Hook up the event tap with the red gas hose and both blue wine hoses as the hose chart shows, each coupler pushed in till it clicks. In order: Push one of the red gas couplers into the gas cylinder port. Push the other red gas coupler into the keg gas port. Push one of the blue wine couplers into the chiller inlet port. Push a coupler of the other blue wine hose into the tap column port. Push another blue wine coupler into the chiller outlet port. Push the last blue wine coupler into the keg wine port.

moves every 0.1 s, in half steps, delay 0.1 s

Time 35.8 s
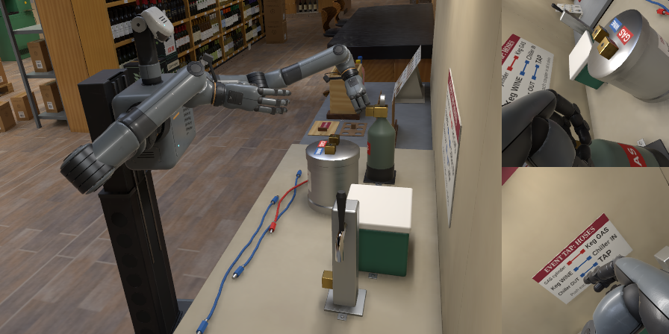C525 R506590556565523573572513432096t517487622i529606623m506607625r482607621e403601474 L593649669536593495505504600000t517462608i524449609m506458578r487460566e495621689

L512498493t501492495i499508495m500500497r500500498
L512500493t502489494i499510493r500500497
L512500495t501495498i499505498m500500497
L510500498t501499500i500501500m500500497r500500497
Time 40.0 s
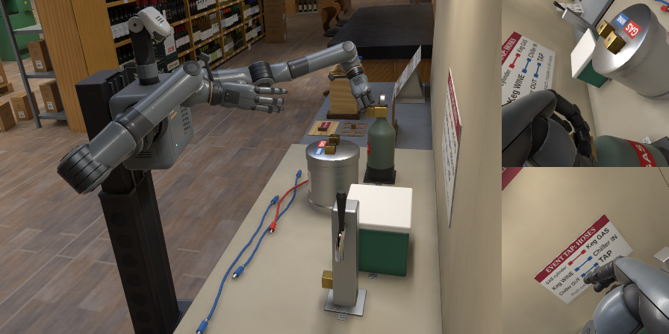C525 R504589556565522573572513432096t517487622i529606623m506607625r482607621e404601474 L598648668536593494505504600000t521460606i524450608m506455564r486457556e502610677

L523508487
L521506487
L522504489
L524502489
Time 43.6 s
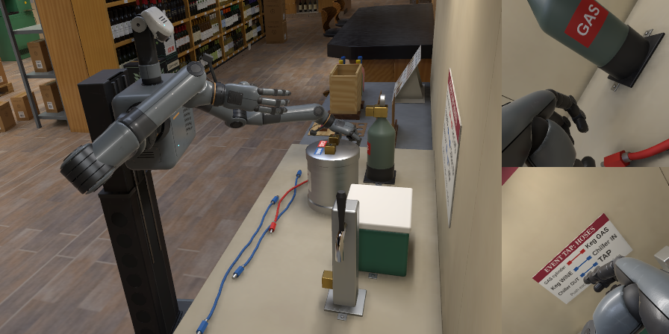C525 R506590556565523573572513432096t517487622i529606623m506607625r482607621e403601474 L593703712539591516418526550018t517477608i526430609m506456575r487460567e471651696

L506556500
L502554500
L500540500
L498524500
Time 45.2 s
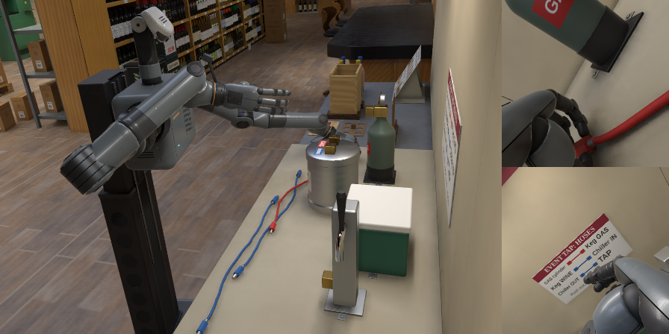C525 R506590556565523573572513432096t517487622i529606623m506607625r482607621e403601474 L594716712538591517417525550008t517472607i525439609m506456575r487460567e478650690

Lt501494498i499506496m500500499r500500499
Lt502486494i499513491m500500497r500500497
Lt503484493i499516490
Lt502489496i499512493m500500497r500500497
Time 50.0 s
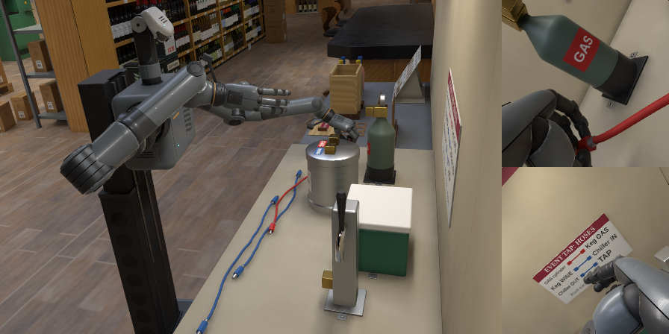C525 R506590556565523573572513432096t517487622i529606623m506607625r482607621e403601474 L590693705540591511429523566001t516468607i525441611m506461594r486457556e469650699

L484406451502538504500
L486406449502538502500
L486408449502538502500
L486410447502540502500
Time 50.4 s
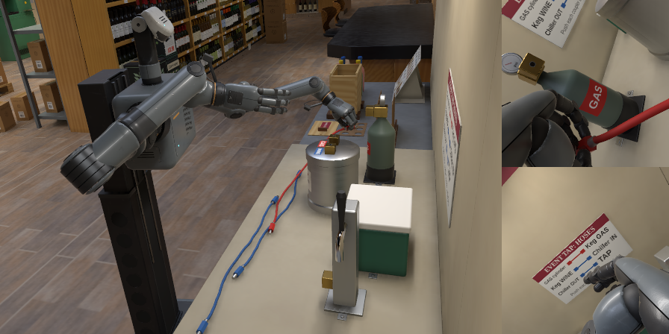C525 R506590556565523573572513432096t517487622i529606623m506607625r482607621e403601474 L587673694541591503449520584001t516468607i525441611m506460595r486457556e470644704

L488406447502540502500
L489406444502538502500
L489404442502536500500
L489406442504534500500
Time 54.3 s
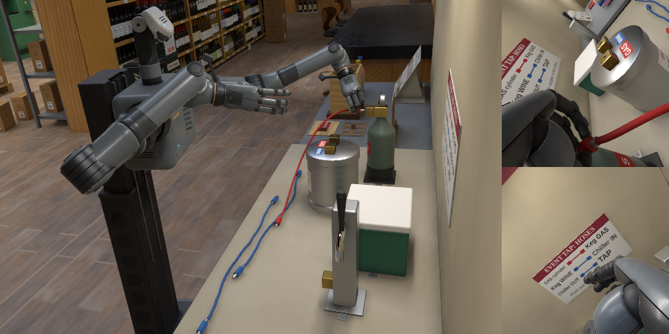C525 R506590556565523573572513432096t517487622i529606623m506607625r482607621e403601474 L588648671531594488502512599000t516469608i525442610m506465595r486457556e492623692

L508500496
L510498498t504481490m500501503
L510498498i499518486m500495508
L510498496
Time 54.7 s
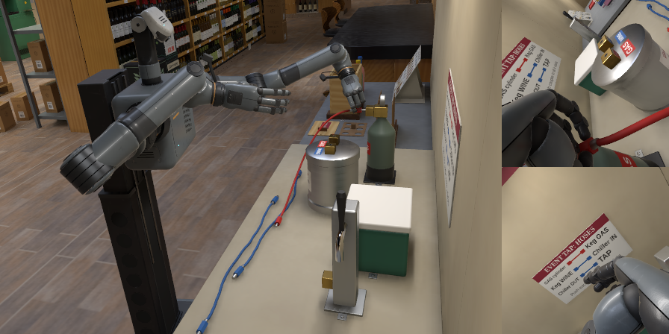C525 R506590556565523573572513432096t517487622i529606623m506607625r482607621e403601474 L589648671531594488502511599000t516470609i525442610m506469594r486457556e494622690

L510500496
hold
L510500494
hold
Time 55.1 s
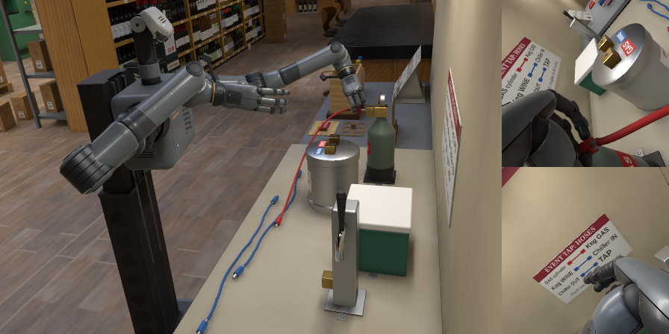C525 R506590556564523573572513432096t517487622i529606623m506607625r482607621e404601474 L589648671531594488502511599000t516470609i525442610m506469596r486457556e494622690

hold
L502502498
L496502500
L490502502
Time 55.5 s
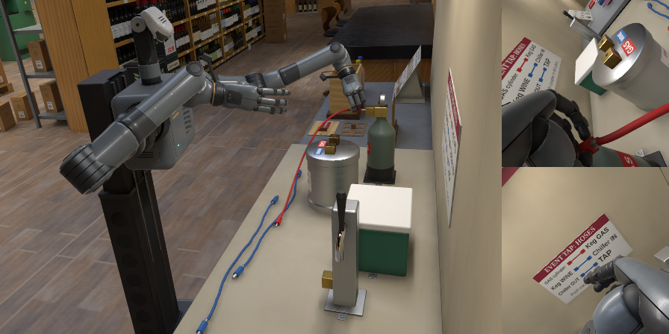C525 R506590556565523573572513432096t517487622i529606623m506607625r482607621e403601474 L589648671532594488502511599000t517470609i525442610m506468596r486457556e494622690

L488500505
hold
R498498502 L496498504
L498500502
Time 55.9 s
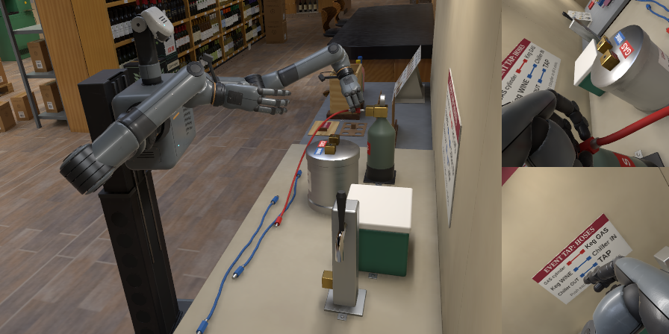C525 R506590556565523573572513432096t517487622i529606623m506607625r482607621e403601474 L588648671531594488503512599000t516470609i525442610m506468596r486457556e492624692

Lm500495505
Lm500492507
R500500500 L500498498500498502500m500492508
L502494496500496504500m500491510
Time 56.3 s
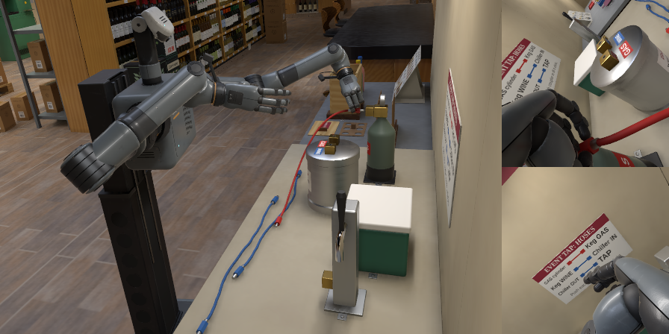C525 R507590556565523573572513432096t517487622i529606623m506607625r482607621e403600474 L588648671531594488502512599000t516469609i525442610m506467596r486457556e492624692

L506492496502496504500m500491510
R498500498 L508496494
L508498494m500491510
L508500496
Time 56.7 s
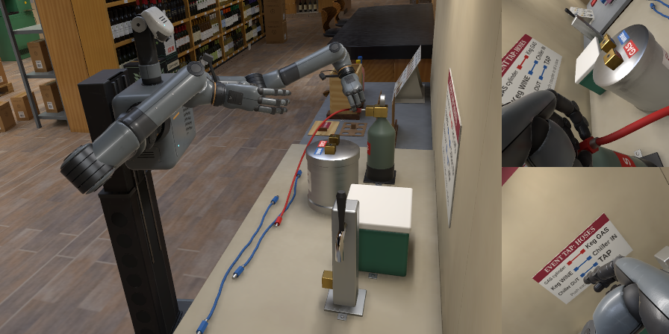C525 R506590556565523573572513432096t517487622i529606623m506607625r482607621e403601474 L589648670529595490500511599000t516469609i525442611m506465597r486457556e493622691

L510498498
L510498498
L508498500
R502500500
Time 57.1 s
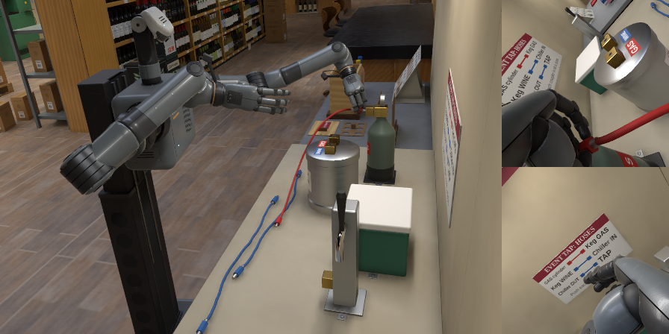C525 R506590556565523573572513432096t517487622i529606623m506607625r482607621e403601474 L590648670529595490500511599000t516469609i525441611m506465598r486457556e495621689

hold
hold
L508498500
L510498498
hold
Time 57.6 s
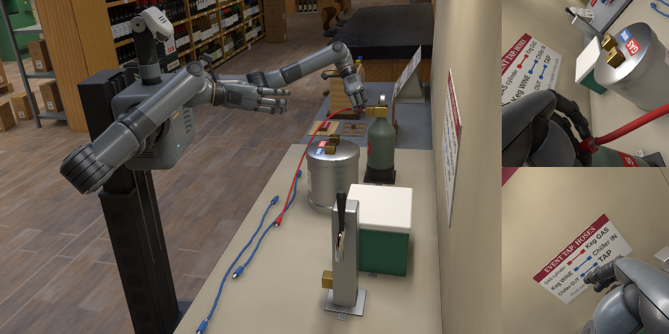C525 R506590556565523573572513432096t517487622i529606623m506607625r482607621e403601474 L591647670529595490500511599000t516469609i525441611m506464598r486457556e495620688

L508498500
L506498500
hold
hold
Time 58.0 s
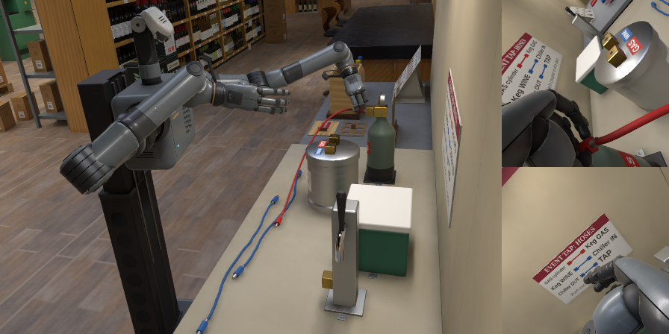C525 R506590556565523573572513432096t517487622i529606623m506607625r482607621e403601474 L591648670529595490500511599000t516469609i525441611m506465598r486457556e496620687

Lt502494497i500507495m500498491r500503510
Lt503486493i499514491m500493476r500503508
L512500495t504479489i498520486m500495476r500501504
L514500493t505476486i498523483m500496484r500500497
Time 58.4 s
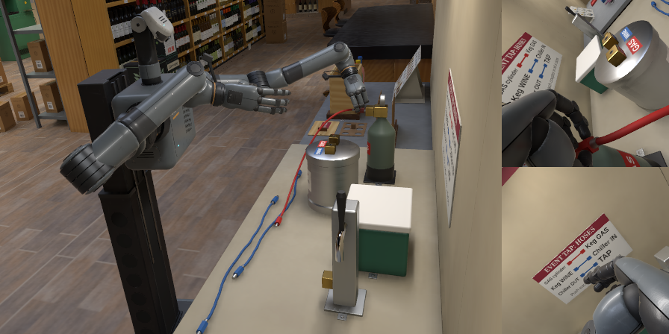C525 R506590556565523573572513432096t517487622i529606623m506607625r482607621e403601474 L592648670529595490500511599001t516469608i525441611m506461582r487460564e496620687

L516498491t505476487r500500497
L520496491m500500497r500500497
L522496491m500500497r500499497
L522496491
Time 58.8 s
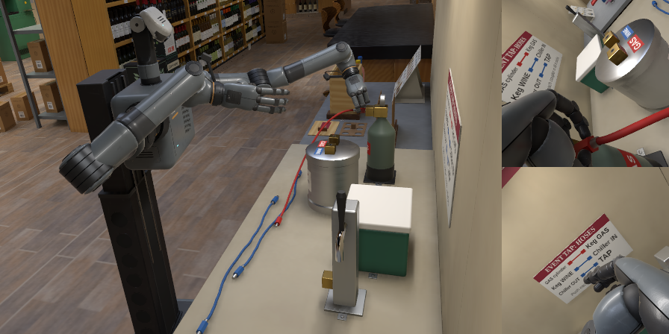C525 R506589556565523573572513432096t517487622i529606623m506607625r482607621e404601474 L593648669529595490500511599001t516468608i525441611m506458572r487459560e498617685

L520494491m500500497r500499498
L520494491
Lm500500497r500499499
L520494489
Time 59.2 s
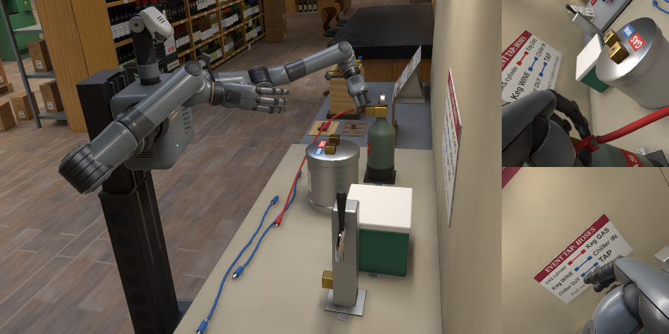C525 R505589556565522573572513432096t517487622i529606623m506607625r482607621e404601474 L594648669528595490500510599002t517468608i525441611m506458568r487458557e499615682

hold
Lm500499498r500499499
L516494491
L508496494
L500496498m500499499
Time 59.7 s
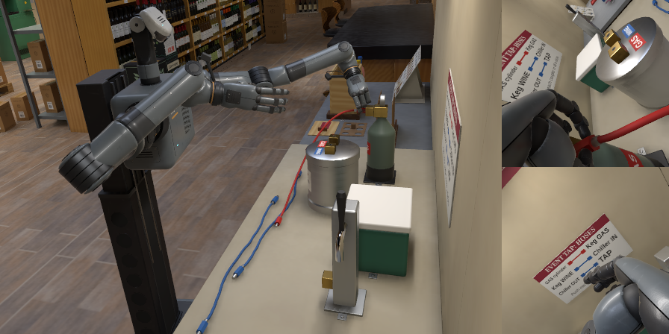C525 R505589556565523573572513432096t517487622i529606623m506607625r482607621e404601474 L594648669528595490500510599002t517468608i525441611m506458566r486457556e499615682

L494496500
L490496500
Lm500499499
R498498500 L492496500
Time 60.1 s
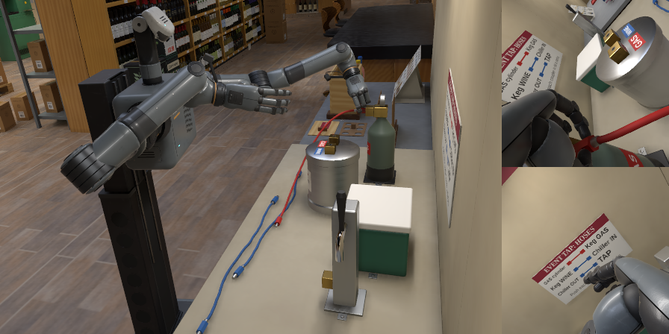C525 R507590556565523573572513432096t517487622i529606623m506607625r482607621e403601474 L593648669529595490500511599002t516468608i525441611m506457565r486457556e497619686

L492494500500500500500
R496500500
L494494500
hold
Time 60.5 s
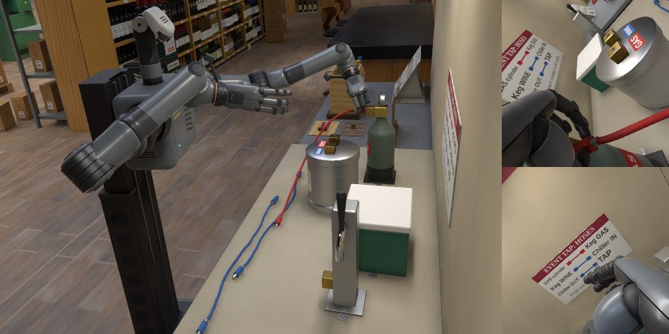C525 R507590556565523573572514432096t517487622i529606623m506607625r482607621e403600474 L593649669529595490499511599002t515467608i525441611m506456564r486457556e496619687

hold
Rm500493500r500499500
Rm500467495r502480501 L494494500
Rm500444474r504448488
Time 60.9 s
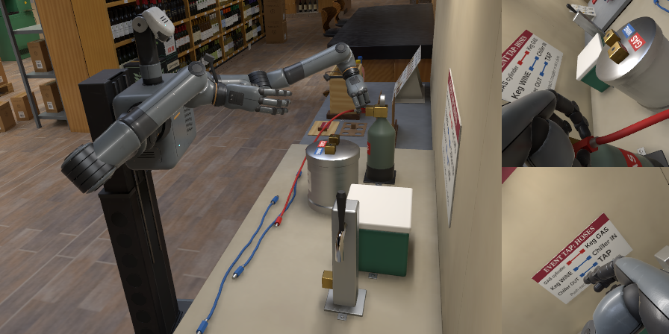C525 R507590556565523573572514432096t517487622i529606623m506606625r482607621e403600474 L593649669529595490499511599002t514467608i525441612m506456564r486457556e496619687

Ri500499500m500447458r505437459 L494494498
Rm500469460r503455448
R494498498m500490476r501483458 L494494498
Rm500497491
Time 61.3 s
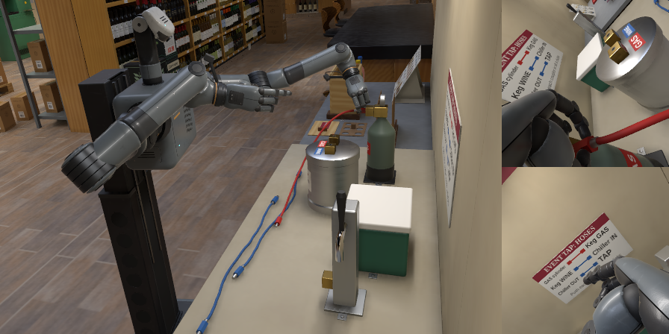C525 R507590556564523573572514432071t517487622i529605624m506545583r487540578e404601474 L593649669529595490499511599002t514467608i525441612m506456564r486457556e496619687

R496498498m500499494r500500494
Rm500500496r500500498
R496498500504500500500
R498500502512498501500 Lt508478487m500499499
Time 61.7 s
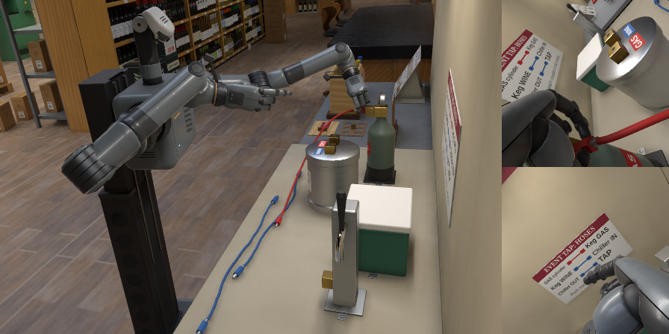C525 R507590556564523573572514432071t517487622i529605624m506544575r487540567e404601474 L593649669529595490499511599002t514467608i525441612m506456564r486457556e496619687

R500504504524496505500
R502508504538494508500
R504508506551492512500
R506508508563490513500
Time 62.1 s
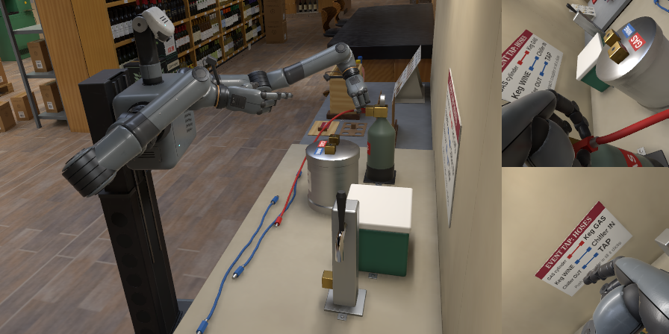C525 R508591557561508579573532440071t517487622i529605624m506544575r487540567e403605473 L593649669529595490499511599002t515467608i525441612m506455563r486457556e496619687

R508506506575490515500e502556500
R512506501589488520500e504564504
R514506497599488523500e502564506
R516510491607490525500e505568512
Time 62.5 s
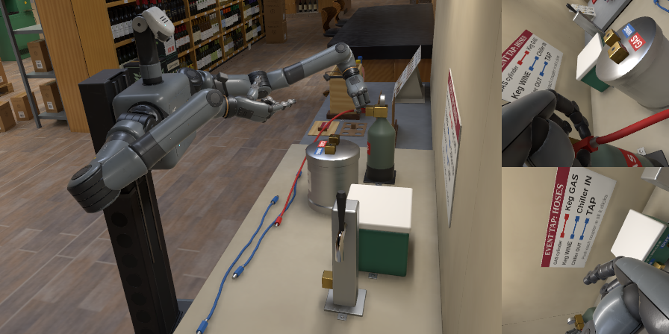C525 R511591558556468576569569478071t517487622i529605624m506544575r487540567e404618474 L593649669529595490499511599002t515467608i525441612m506455563r486457556e496619687

R519514485615490527500e505574516
R523520477624490530500e505576520
R525532473626490532500e507574526
R529548473630490534500e511576532
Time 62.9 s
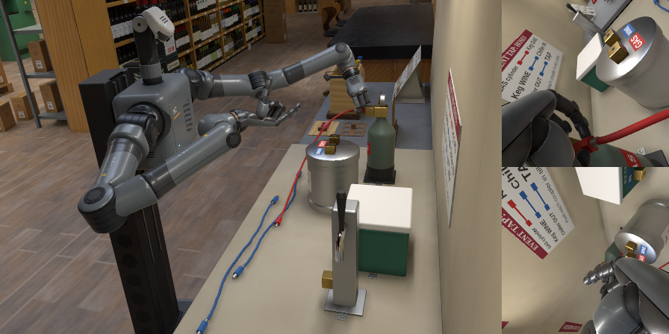C525 R516593554563433539554574541071t517487622i529605624m506544575r487540567e405630477 L593649669529595490499511599002t515467608i525441612m506455563r486457556e496619687

R527564475630490534500e510574536
R525582481628494534500e510572540
R520594493626494534500e512568543 Lt509477487
R514604507620496535500e510564548
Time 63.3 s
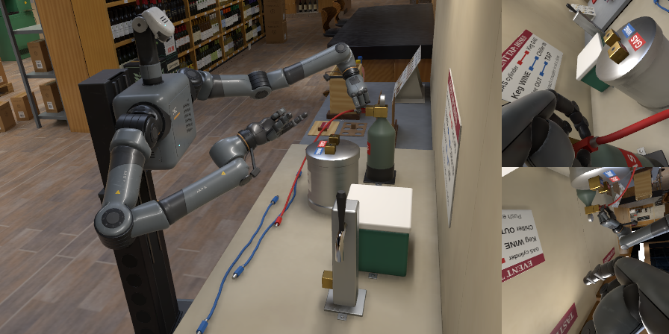C525 R525611547582451471535504593071t517487622i529605624m506544575r487540567e408650487 L593649669529595490499511599002t515467608i525441612m506455563r486457556e496619687

R505614522614500535500e510560550
R496616536606502533500e512552549
R486612549596504532500e510546548
R479602557583504528500e510540548
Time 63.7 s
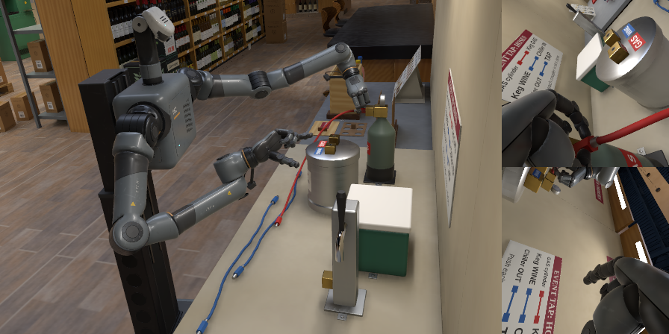C525 R526635551588503453541447574071t517487622i529605624m506544575r487540567e409660495 L593649669529595490499511599002t515467608i525441612m506455563r486457556e496619687

R473592561573506527500e510536544
R469578560563506525500e510530540
R467566556551506522500e508524536
R468552548541506518500e505518530
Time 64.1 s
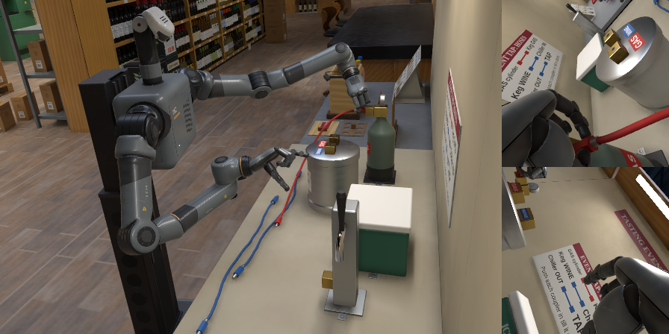C525 R521658564581546464558425533071t517487622i529605624m506544575r487540567e411668505 L593649669529595490499511599002t515467608i525441612m506455563r486457556e496619687

R472538539531506515500e505512524
R479526529521504511500e505508516
R487512515510502506500e502506508
hold
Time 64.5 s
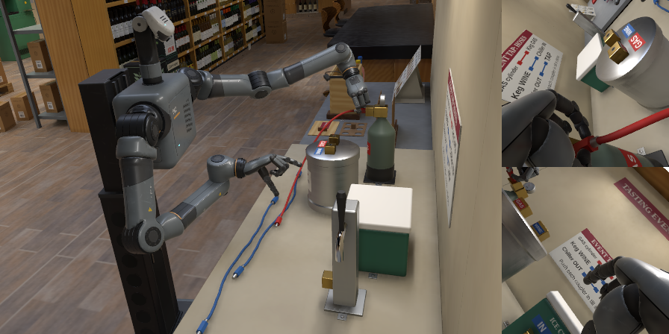C525 R515668574573563474567427511071t517487622i529605624m506544575r487540567e413671511 L593649669529595490499511599002t515467608i525441612m506455563r486457556e496619687

R496498500
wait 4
R496498498
R494498498
hold
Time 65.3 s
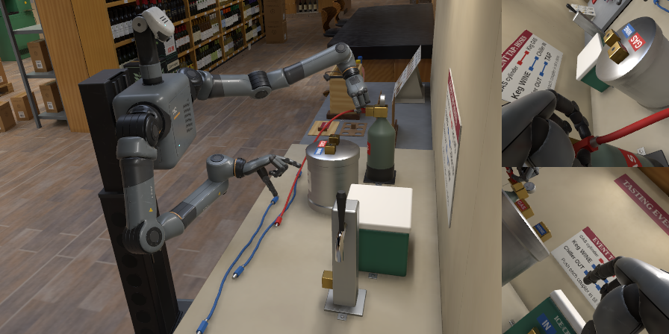C525 R514668575573564474568427511071t517487622i529605624m506544575r487540567e412671511 L593649669529595490499511599002t515467608i525441612m506455563r486457556e496619687

Lt510477486i499523481
hold
hold
L496496500500500500500
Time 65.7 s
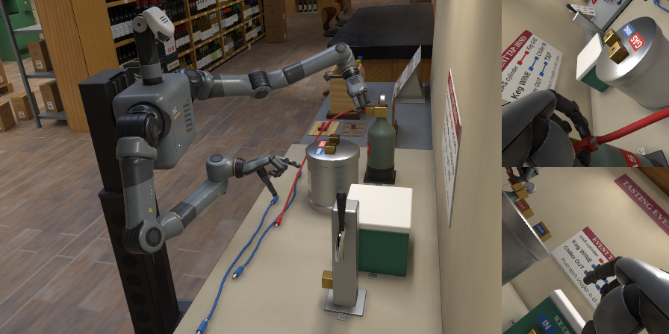C525 R514668575573564474568427511071t517487622i529605624m506544575r487540567e412671511 L593649669529595490499511599003t516467608i525441612m506455563r486457556e496619687

hold
hold
R498498500
R500502498502498502500t500504501i499491501 Lt506485493i499516490
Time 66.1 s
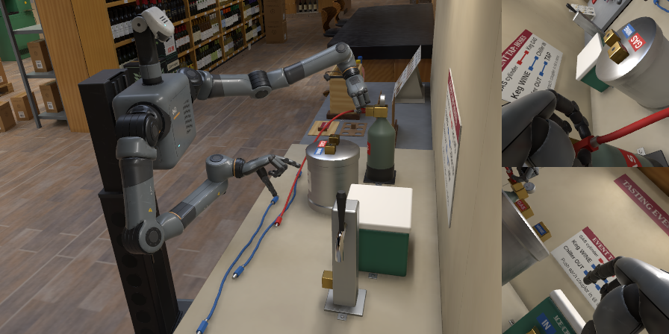C525 R514668575573564474568427511071t517487622i529605624m506544575r487540567e412671511 L593649669529595490499510599003t516467608i525441612m506455563r486457556e497619686

R506512492506498510500t500510502i499485502 Lt501497499i500503499
R509524488509498518500t500511502i499484498 L490490504t500501500i500499500
R510534492511496528500t500511501i499487492 L479472513498502498500t500502500i500498500
R506540498512498534500t500510496i499488486 L461460530498498500500t500502499i500498499
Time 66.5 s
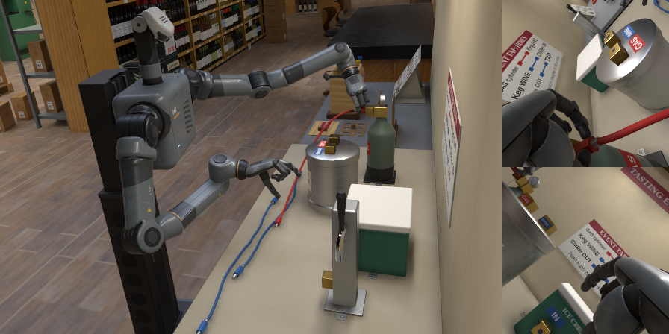C525 R516674573564574480577437508050t517498624i527586622m506544575r487540567e412671510 L591646670529595490499511599004t516468609i525440612m506455563r486457556e495620688

R500540510510502534500t500510492i499489487 L440466553498488502500t501504500i501494499m500501502r500501502
R497538518508506534500t500511487i499490492e522518535 L427482571498480504500t501509499i501491498m500501507r500502506
R493536524506512534500t500511487i499491497e528520547 L423500578498472504500t501510501i501491498m500502507r500503506
R491536526501518532500t500511491i500498499 L423514576500468504500t501506500m500501507r500502507
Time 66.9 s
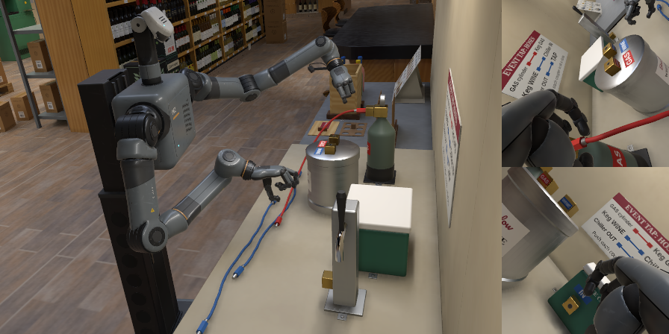C525 R514683576542589483591458501029t517513612i526573609m506544575r487540567e416674518 L576641684529595494485511598015t516476608i526432610m506456568r487459561e480628705

R489536529497522530500t500510495i500497499 L423522572500464504500t501502500i500498499m500500506r500501505
R489532529495526526500t500502500i500495498m500500499r500500499 L425528567500464502500r500500504
R487532529493530522500t500499499i500499500m500500499 L429534565500464500500
R487530529493532518500t500500499i500499500m500499500 L431540565500462500500
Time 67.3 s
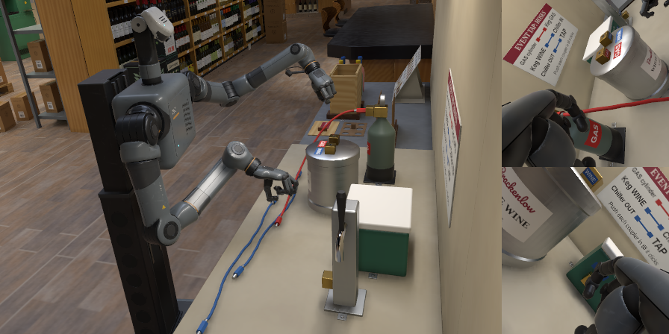C525 R511691582519595474596477484021t517519609i526569608m506544574r487540566e421679534 L560647699529596502458511590018t517478608i526430609m506456574r487460566e457636716

R489530529493532514500t501507498i500495499m500500499r500500499 L429546565502462498500m500500501
R489530527492532510500t500503500i500500501m500500501r500500501 L429550563504466496500
R489528525492530506500t500503500i500497500m500501500r500499500 L429554561504468496500
R491526518494522504500t499499501i500504501m500500501r500500501 L434554555502470496500
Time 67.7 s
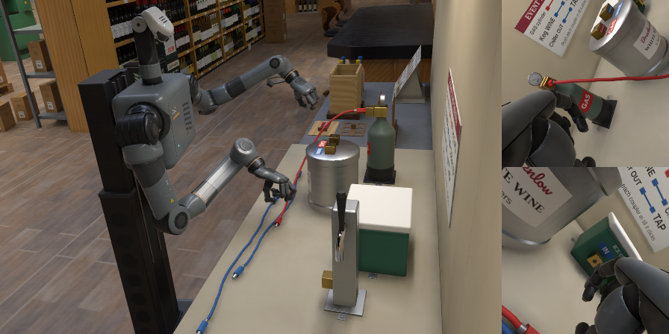C525 R508697588503594466591483462016t518523607i526568609m506544575r487540566e425679549 L544658713530595511436511576018t517478608i526430609m506456575r487460566e434644718

R495524512498514504500 L442554547502476496500
R496520508500508502500 L456546534502484496500
R498512502500504500500i500501500 L469538523502490496500
L483526515502494498500
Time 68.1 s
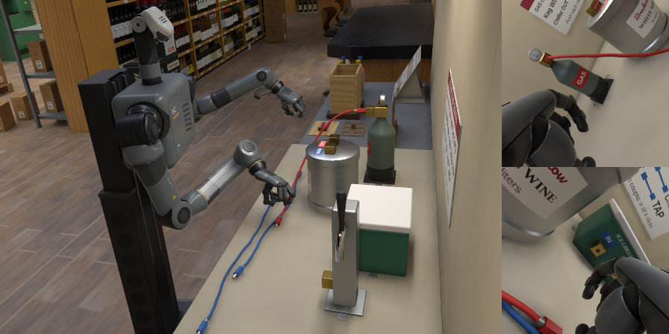C525 R507702590499594465588484456018t517522608i526570609m506544575r487540567e426678553 L534667721532593516427513567018t517478608i526430609m506456575r487460566e422650715

L492512506
L498504500
hold
hold
hold
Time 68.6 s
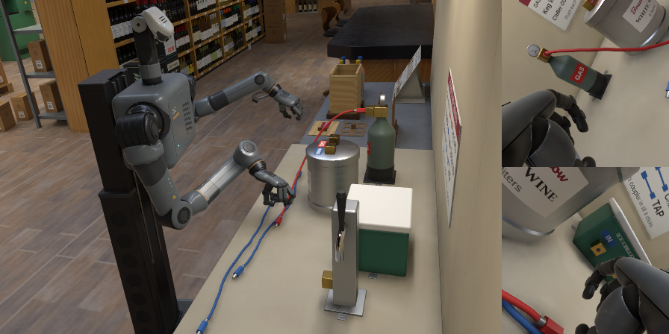C525 R507702590499594465588484455018t517522608i526570609m506544575r487540567e425678553 L533670723532593517426513565018t517478608i526430609m506456575r487460566e418651713

hold
R502500502
hold
R502500500
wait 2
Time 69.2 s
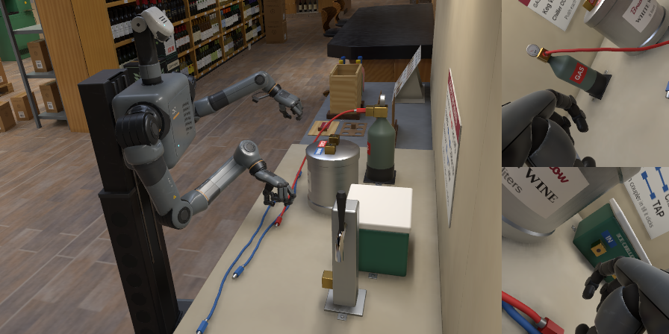C525 R507702590499594465588484455018t517522608i526570609m506544575r487540567e426678553 L533670723532593517426513565018t517478608i526430609m506456575r487460566e418651713

R500532498498500500500
R500562496e495502488
R500566496e495502488
R504552496e498500494
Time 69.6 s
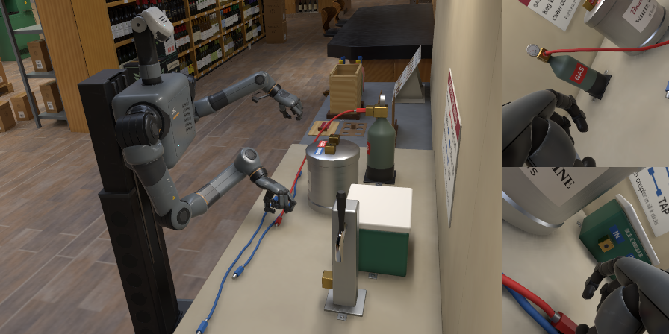C525 R507712589499593464588483455018t517522608i526570609m506544575r487540567e425679551 L533670723532593517426513565018t517478608i526430609m506456575r487460566e418651713

R520530493e510498498
R538512488
R541502486
R534502488
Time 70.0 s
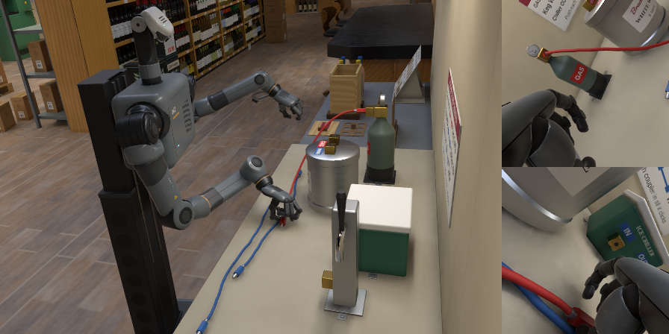C525 R512716588499593464588484455018t516522608i526570609m506544575r487540567e427678551 L533670723532593517426513565018t517478608i526430609m506456575r487460566e418651713

R518502493t501500499
hold
R494502500t502500500
R488506503
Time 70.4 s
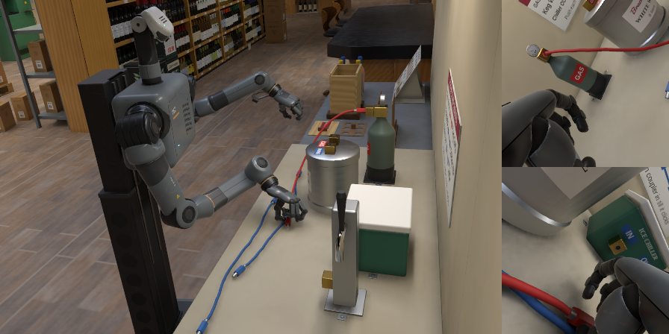C525 R516716587499593464588484455018t517522607i526570609m506544575r487540567e430678552 L533670723532593517426513565018t517478608i526430609m506456575r487460566e418651713

R490512502
R494516502
hold
Rt502495503
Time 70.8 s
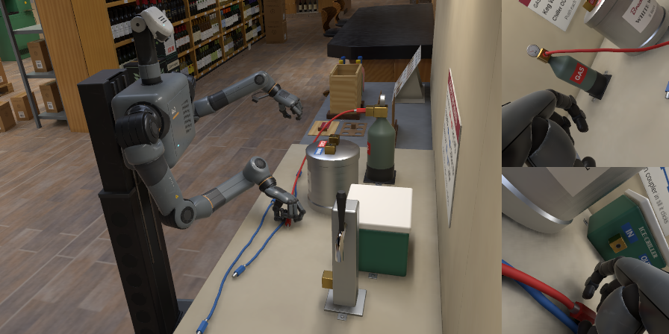C525 R514717587500593464588483455014t516526605i526570609m506544575r487540567e429678552 L533670723532593517426513565018t517478608i526430609m506456575r487460566e419651713

R500512498t502494504
Rt502493504
Rt503493504
R498514502t503492505
R498514506t503492505
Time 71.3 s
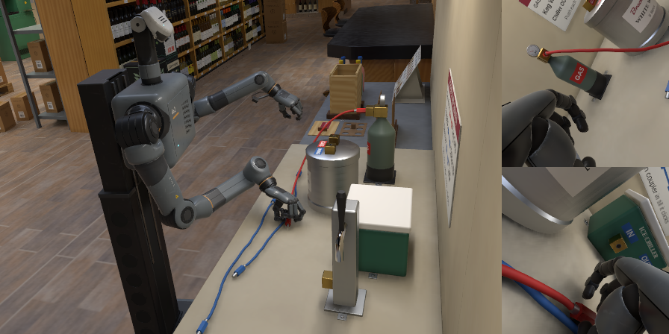C525 R515717587499594465588484455015t516526606i526570609m506544575r487540567e429678552 L533670723532593517426513565018t517478608i526430609m506456575r487460566e419651713

R498514506t504491505
Rt505490505
R498514504t505489505
Rt506488505
R496514504t504494503i500497500
R496510504t502499501i499495500
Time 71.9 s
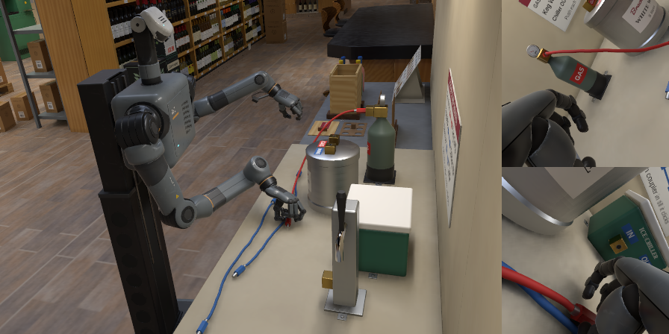C525 R515716587499594465588484455015t515526607i526570609m506544575r487540567e429678552 L533670722532593517426513565018t517478608i526430609m506456575r487460566e419651713

R496506504
R498502504t502500501i500495500
Rt502501501i500495500
Rt502502501i500495500
